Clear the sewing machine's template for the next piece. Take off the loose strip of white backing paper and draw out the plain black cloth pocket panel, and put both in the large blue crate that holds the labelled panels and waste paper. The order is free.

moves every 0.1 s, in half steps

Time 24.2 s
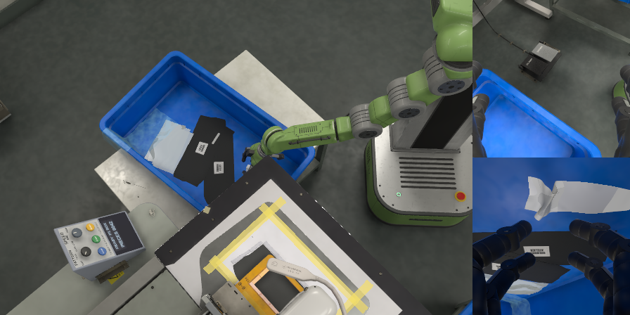C567 R493960437460591499504501400039t519472647i518527647m482527647r482473647e592880442 L668874301427567515525506597126t518574647i518426647m482426647r482574647e723833368

R502408501502498501500t500484500i500517500m500517500r500483500
R502396501502498501500t500483500i500518500m500518500r500482500
R502394501504498502500t500483500i500518500m500518500r500481500
R499390502t500482499i500518499m500519499r500481499
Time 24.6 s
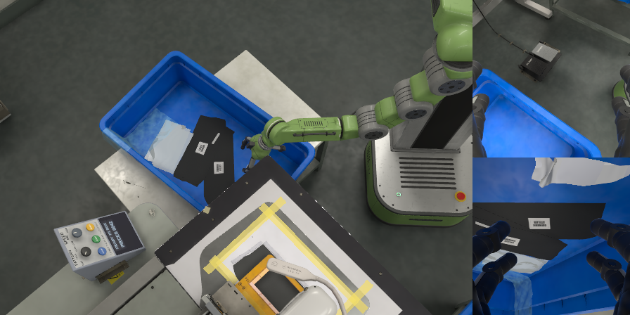C567 R494939437458591500506502400082t519451647i518548647m482548647r482452647e597881442 L668874301427567515525506597126t518574647i518426647m482426647r482574647e723833368

R499390502503500499500t500483499i500518499m500518499r500482499
R499388502503498499500t500484500i500518499m500518499r500482499
R502390501503498499500t500489501i500514500m500514500r500486500
R502390501503498499500
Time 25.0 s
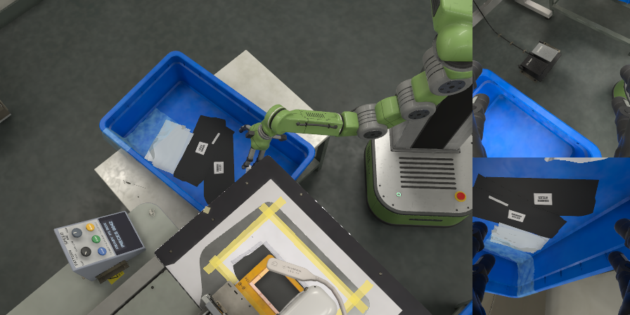C567 R494916437458591501506504400126t519430647i518571646m482571646r482428646e595879441 L668874301427567515525506597126t518574647i518426647m482426647r482574647e723833368

R500390500503498499500t500496500i500503500
R499388497504498500500
R500388496
R500390491503496499500
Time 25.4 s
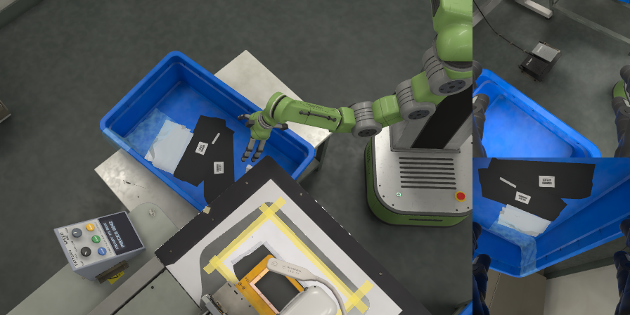C567 R494894437457590503508507401126t519426647i518574646m482574647r482426647e589873440 L668874301427567515525506597126t518574647i518426647m482426647r482574647e723833368

R500390487503494499500
R502392480503494499500
R501392473503492499500
R500398457502490501500
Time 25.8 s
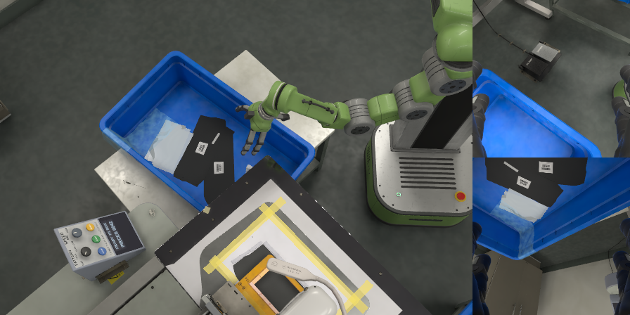C567 R494871432457590503512509401126t519425647i518574646m482574647r482426647e581862438 L668874301427567515525506597126t518574647i518426647m482426647r482574647e723833368

R501410444502486501500e463452468 Le499498497
R500432425502482501500e473456462
R501454410500480500500 Le499500497
R506472401500478500500
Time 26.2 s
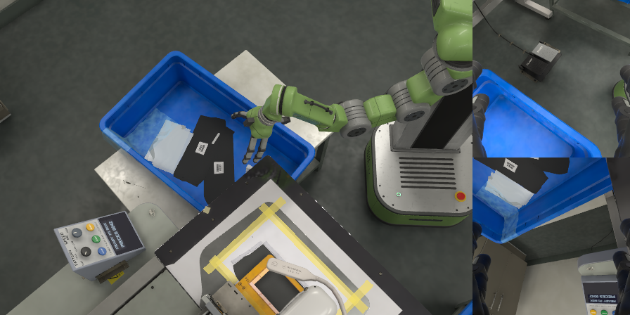C567 R493856417456590499524511404126t519425647i518574646m482574647r482426647e576853430 L668874301427567515525506597126t518574647i518426647m482426647r482574647e723833368

R508482397498476499500
R513486396496474498500
R517488398496474498500
R519488397494476499500
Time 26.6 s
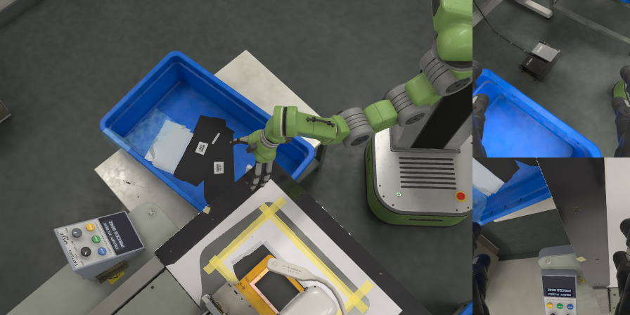C567 R495854397458590491539510409126t519425647i518574646m482574647r482426647e575848421 L668874301427567515525506597126t518574647i518426647m482426647r482574647e723833368

R523488399492476498500
R526490401493476496500
R528490402493476496500
R525490411493478496500
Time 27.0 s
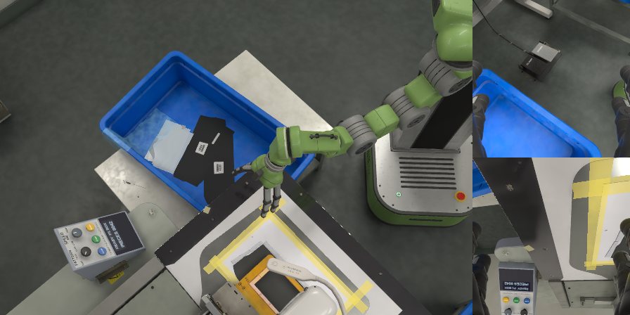C567 R500852372463591480557504418126t519425647i518574646m482574647r482426647e575844413 L668874301427567515525506597126t518574647i518426647m482426647r482574647e723833368

R523492424495480497500
R519494440495484497500
R516496458496488500500
R509496480
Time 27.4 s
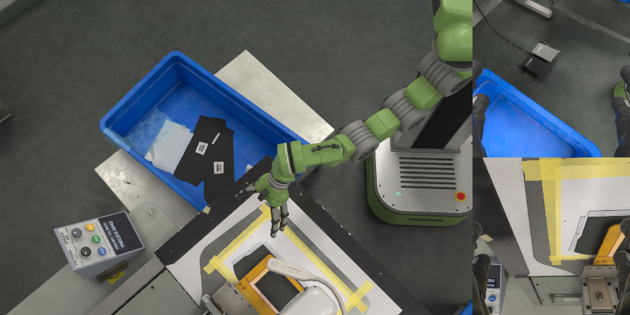C567 R504851358468591473565501424126t519425647i518574646m482574647r482426647e576842407 L668874301427567515525506597126t518574647i518426647m482426647r482574647e723833368

R505496496
hold
hold
hold
hold
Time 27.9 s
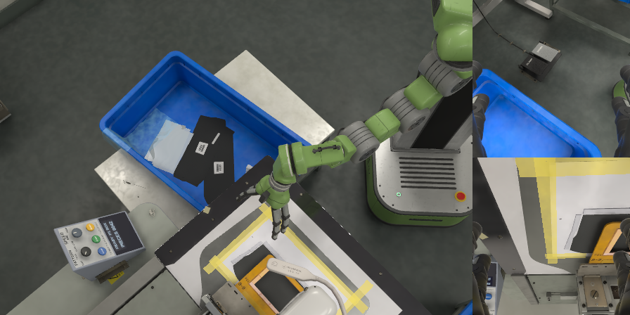C567 R504851357468590472567501425126t519425647i518574646m482574647r482426647e576842407 L668874301427567515525506597126t518574647i518426647m482426647r482574647e723833368

R490506493
R477514483501500498500
R463522471
R452528463
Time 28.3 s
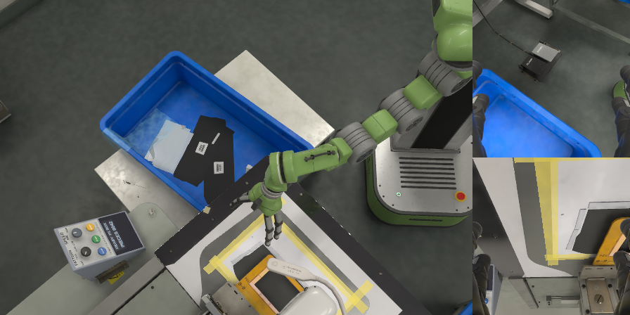C567 R498855352469591473567500425126t519425647i518574646m482574647r482426647e573840405 L668874301427567515525506597126t518574647i518426647m482426647r482574647e723833368

R447532460500500500500
R450534462500500500500
R465538472
R480538482499500502500
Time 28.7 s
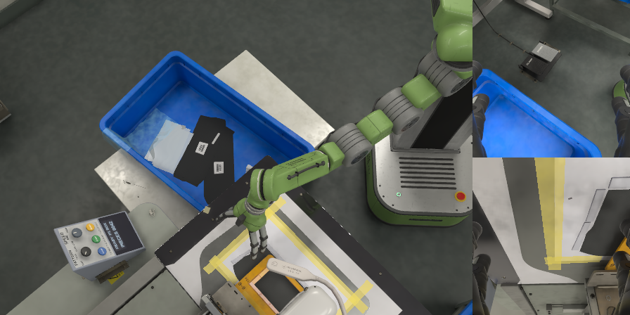C567 R489864345471592474567500426126t519425647i518574646m482574647r482426647e568833401 L668874301427567515525506597126t518574647i518426647m482426647r482574647e723833368

R489532492
R495524497
R500512500
hold
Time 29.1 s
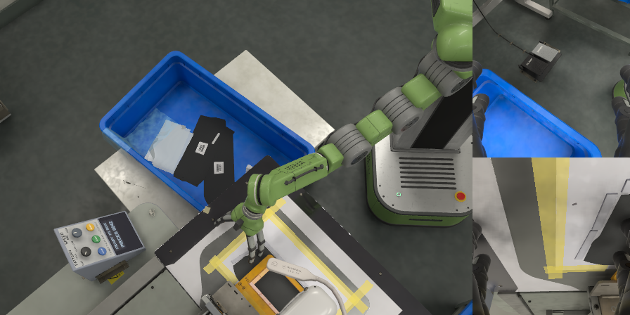C567 R487868343470592473567500426126t519425647i518574646m482574647r482426647e568834401 L668874301427567515525506597126t518574647i518426647m482426647r482574647e723833368

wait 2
R502500501
R501502503
R503502504i500499501
R504502502
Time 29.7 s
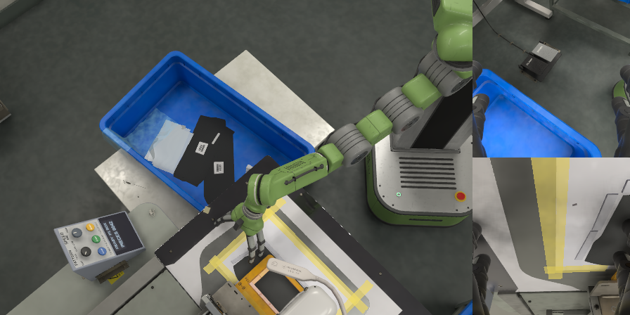C567 R487868343470591473567500426126t519425647i518575646m482574647r482426647e568834401 L668874301427567515525506597126t518574647i518426647m482426647r482574647e723833368

R507504508
R515504519i500498501
R521506532
R526506541i500496502
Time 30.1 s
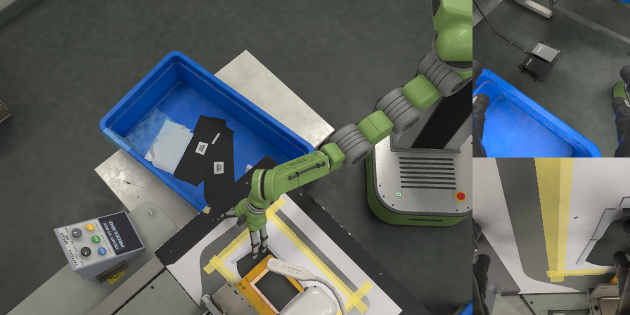C567 R490869347470591472567499425126t519425647i518577646m482574647r482426647e569838403 L668874301427567515525506597126t518574647i518426647m482426647r482574647e723833368

R529506547
R531506548i500494502
R532508549503498499500i500492503
R531506548i500492503
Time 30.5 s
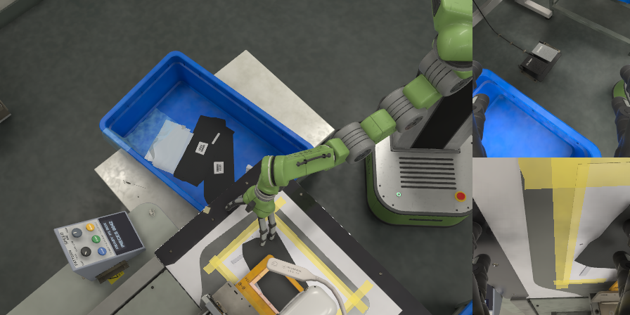C567 R496869356470591472567499425126t519425647i518576646m482574647r482426647e574847409 L668874301427567515525506597126t518574647i518426647m482426647r482574647e723833368

R529506547t500501500i500493502
R529508547i500493502
R526508544
R523508537t500501500
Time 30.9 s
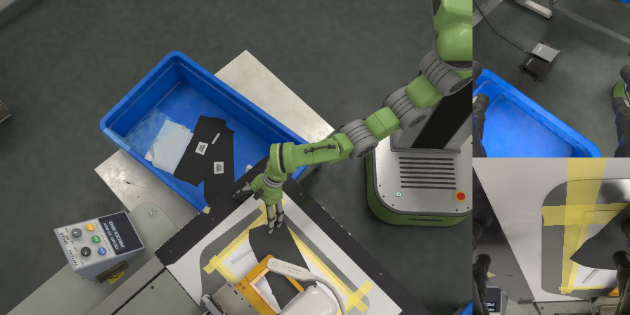C567 R502869366470591471567499426126t518426647i518575646m482574647r482426647e577852414 L668874301427567515525506597126t518574647i518426647m482426647r482574647e723833368

R517508527
Ri500494503
hold
Ri500493503
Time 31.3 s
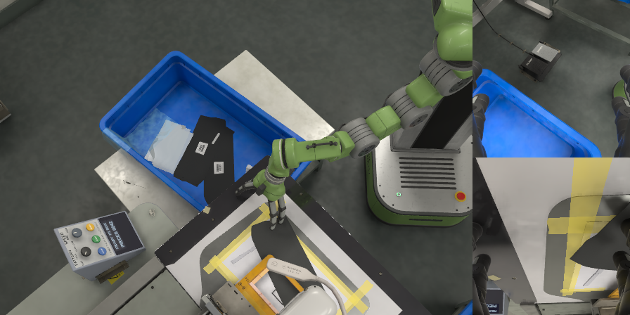C567 R503869368471591472567498426126t518426646i518575646m482574647r482426647e579854415 L668874301427567515525506597126t518574647i518426647m482426647r482574647e723833368

hold
R502494501503500499500
R503488499505500498500
R507484492508500498500t500506500i500494500m500494500r500506500
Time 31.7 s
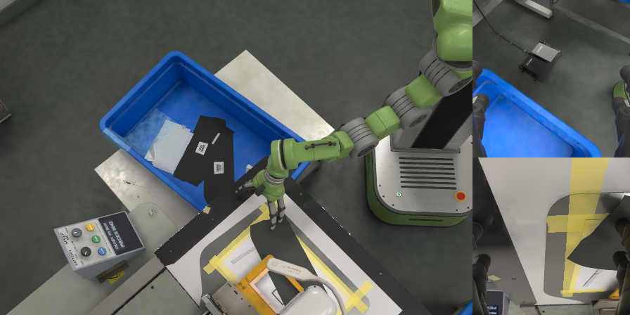C567 R503868367472592474567499425126t518427647i518569648m482574647r482426647e578852415 L668874301427567515525506597126t518574647i518426647m482426647r482574647e723833368

R514484483508500498500t500512500i500492499m500489500r500511500
R519486474507500495500t500512500i500493498m500489499r500511499
R522492468506500494500t500509500i500491499m500490499r500510499
R520496468506500494500t500506500i500490499m500489500r500511500
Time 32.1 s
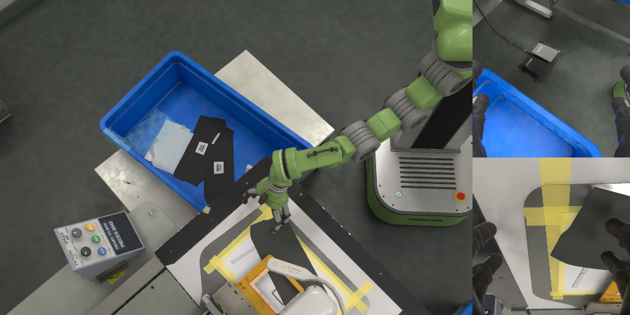C567 R507866361476595479567500425101t518441647i518558647m482559647r482441646e578848410 L668874301427567515525506597126t518574647i518426647m482426647r482574647e723833368

R520498468508500493500t500505500i500489500m500488500r500512500
R520498468508500493500t500505500i500488500m500488500r500512500
R521498466506500494500t500506500i500490500m500490500r500511500
R523498467506500494500t500507500i500495500m500495500r500505500
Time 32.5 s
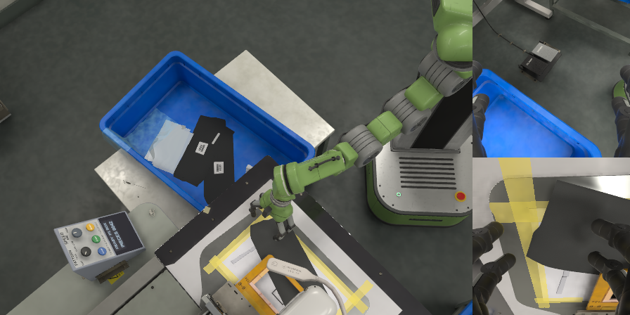C567 R511866354481597484567501425081t518448647i518545647m482546647r482455647e578843405 L668874301427567515525506597126t518574647i518426647m482426647r482574647e723833368

R523496467506500494500t500508500i500497500m500496500r500504500
R521498466506498494500t500499500i500498500m500498500
R521498466506500494500t500507500i500483498m500483498r500517498
R522498468507500492500t500501500i500499500m500499500r500501500
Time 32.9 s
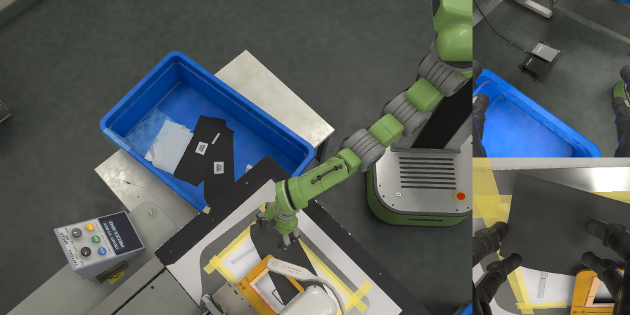C567 R515867346486598488567501426066t518455647i518536646m482536646r482464646e578838399 L668874301427567515525506597126t518574647i518426647m482426647r482574647e723833368

R522498468507500495500t500505499
R519500469506500494500t500502500
R517506473506500494500
R513512484505500496500
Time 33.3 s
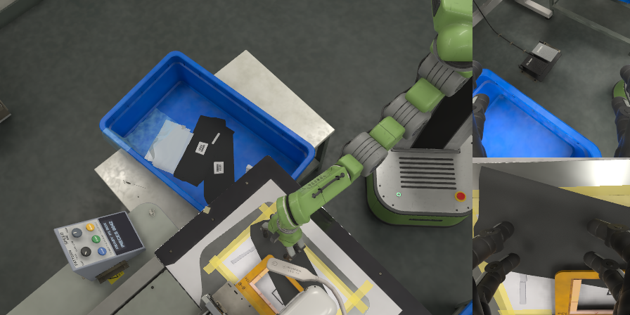C567 R518868340491599494567502426069t518457647i518542647m482542647r482458647e578833394 L668874301427567515525506597126t518574647i518426647m482426647r482574647e723833368

R508518493m500501500r500499500
R504514497501500498500
hold
Ri500503501
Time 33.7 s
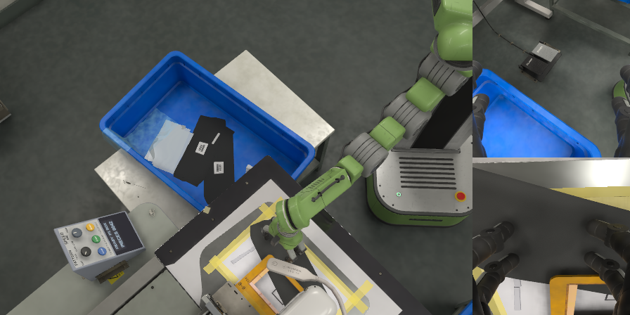C567 R519869339492600494567501426068t518457647i518541646m482543647r482457647e578832393 L668874301427567515525506597126t518574647i518426647m482426647r482574647e723833368

R503510504
hold
Ri500504501
R503508504t500505500i500495501m500495500r500505500
hold
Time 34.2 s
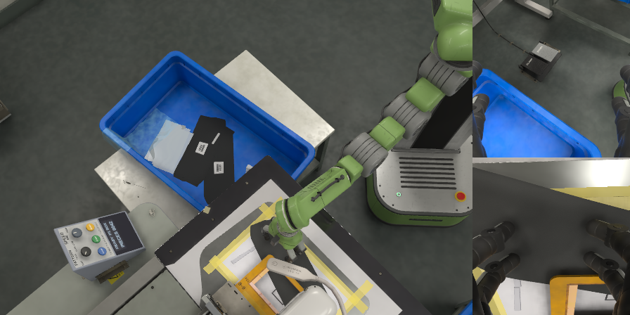C567 R519869339492600494567500426065t518459647i518540646m482541647r482459647e578832393 L668874301427567515525506597126t518574647i518426647m482426647r482574647e723833368

R503506504t500505500m500495500r500505500
R501506503t500505500i500495501m500495500r500505500
Rt500505500m500495500r500505500
Rt500505500i500495501m500495500r500505500
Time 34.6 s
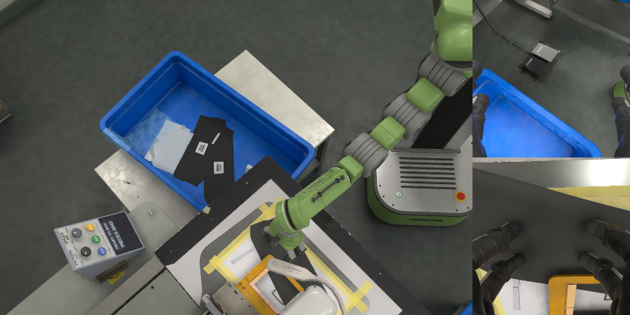C567 R519869339492600494567501426058t518465647i518539646m482535647r482465647e578832392 L668874301427567515525506597126t518574647i518426647m482426647r482574647e723833368

R502506505t500506499i500495500m500495500r500505500
Rt500506500m500495500r500505500
Rt500505500i500495500m500495500r500505500
Rt500505500m500495500r500505500
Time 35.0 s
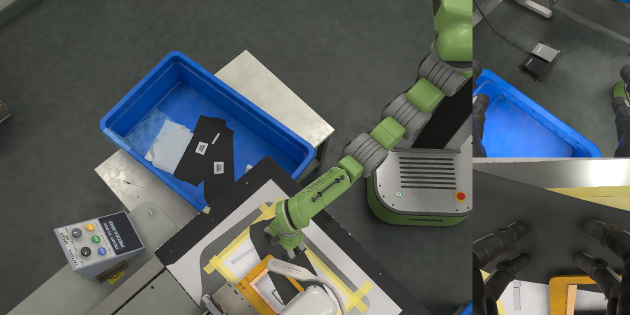C567 R519869339492600494567501426049t518471647i518537646m482529647r482471647e578832393 L668874301427567515525506597126t518574647i518426647m482426647r482574647e723833368

R503504504t500505500i500495501m500495500r500505500
Rt500505500m500495500r500505500
Rt500505500m500495500r500505500
R500506504t500505500i500495500m500495500r500505500
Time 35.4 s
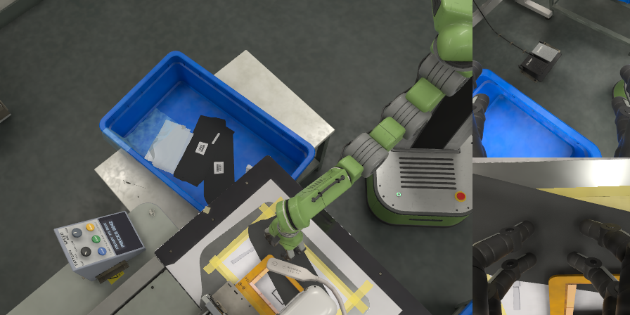C567 R519869339492600494567501426041t518478647i518534646m482523647r482477647e578832393 L668874301427567515525506597126t518574647i518426647m482426647r482574647e723833368

Rt500505500i500495500m500495500r500505500
Rt500505500m500495500r500505500
Rt500506500i500495500m500495500r500505500
R503506504t500505500m500495500r500505500
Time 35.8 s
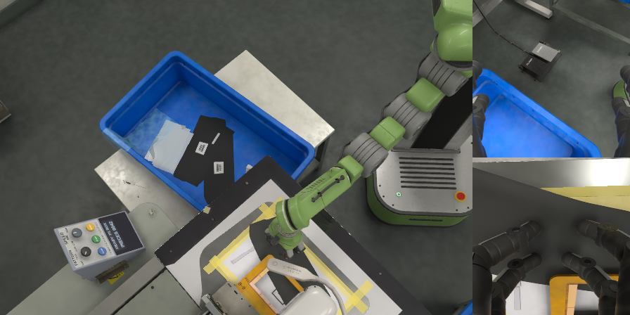C567 R519869339492600494567501426032t518484647i518531646m482517647r482483647e578832393 L668874301427567515525506597126t518574647i518426647m482426647r482574647e723833368

Rt500505500i500495501m500495500r500505500
Rt500506500m500495500r500505500
Rt500505500i500495500m500495500r500505500
Rt500506500i500495500m500495500r500505500
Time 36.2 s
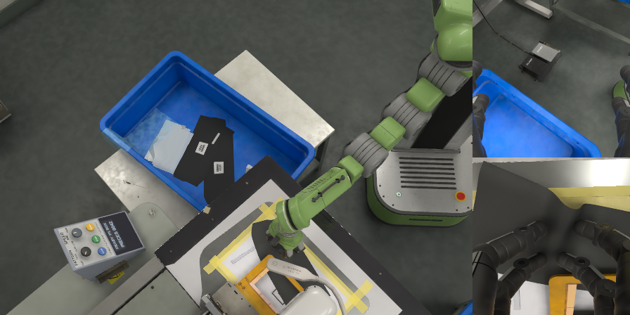C567 R519869339492600494567501426023t518490647i518528646m482512647r482488647e578832392 L668874301427567515525506597126t518574647i518426647m482426647r482574647e723833368

Rt500506500i500495500m500494500r500505500
R503504504t500506500i500495500m500494500r500505500
Rt500506500m500494500r500506500
Rt500506499i500495500m500494499r500506499
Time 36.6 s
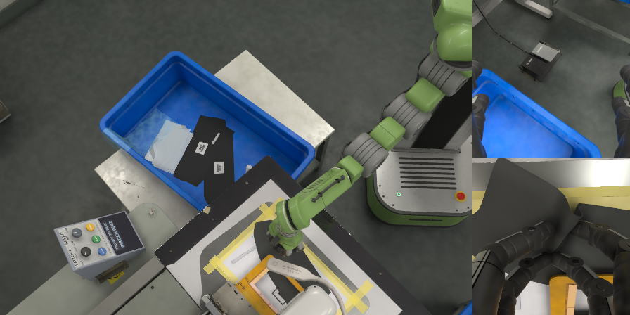C567 R519869339492600494567501426011t518497647i518524646m482506647r482493647e578832392 L668874301427567515525506597126t518574647i518426647m482426647r482574647e723833368

R503506504m500493499r500506499
Rt500502500i500495500r500506499
hold
Ri500496500
